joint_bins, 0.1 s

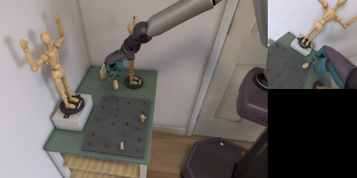R joints -24 40 3 82 -11 20 11, 633 289 255, 2 0 -100, 92 40 2, 0, tips 15 39 125, 16 56 126, 7 44 67, -10 41 60, -22 41 54. Torso joints 680. Camera 218 763 745, 41 -62 -67, -84 -55 -1

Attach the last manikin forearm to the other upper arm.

137 123 134 126 131 136 120 0 128 128 128 128 128 128 128 128 128 128 128 128 128 128 128 128
